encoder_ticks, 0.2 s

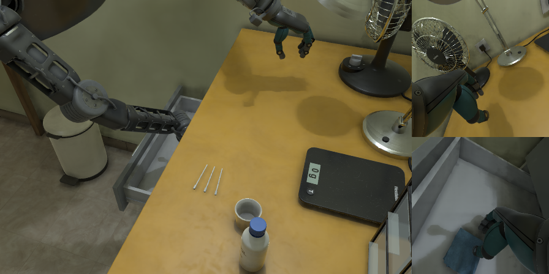R joints 36 -6 -94 41 52 -41 -19, 358 87 510, -7 -36 -93, 17 91 -37, 42, tips 15 24 124, 21 82 127, 3 80 128, -12 70 121. L joints 66 26 -58 89 21 -101 69, 664 183 1022, 9 13 -99, -86 -49 -14, 37, tips 15 -20 124, 21 -73 126, 4 -73 126, -12 -73 122. Torso joints 331. Base. Camera 865 -679 1561, -34 62 -71, 88 48 0
2459,1974,983,2520,2642,1582,1829,42,15,24,124,21,82,127,3,80,128,-12,70,121,2799,2345,1392,3059,2281,896,2827,37,15,-20,124,21,-73,126,4,-73,126,-12,-73,122,331,0,0,2048

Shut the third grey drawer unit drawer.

2457,2076,993,2678,2620,1620,1865,33,15,24,124,21,71,126,3,71,126,-12,69,121,2798,2346,1392,3060,2281,895,2828,37,15,-20,124,21,-72,126,4,-73,126,-12,-74,122,332,0,0,2048
